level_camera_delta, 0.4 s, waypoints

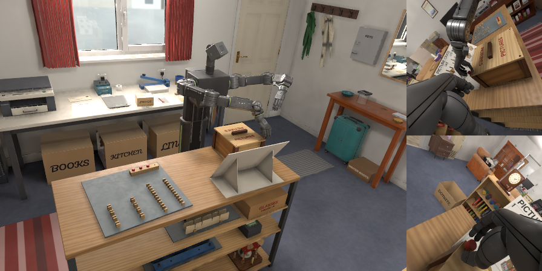R 479 893 1672, 2 100 -2, 70 -3 -71, 26, tips 12 20 105, 17 59 106, 4 58 105, -10 59 102, -23 60 92. L 582 781 1912, 0 100 0, 48 0 88, 81, tips 13 10 103, 18 -89 104, 3 -90 105, -11 -90 102, -24 -88 86. Base. Camera 1079, 4 48 87, 100 -9 0

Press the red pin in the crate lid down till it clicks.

R504488493504500505501t500500500i500500500m500499501r500500500l500500500 L500500500 B500500500
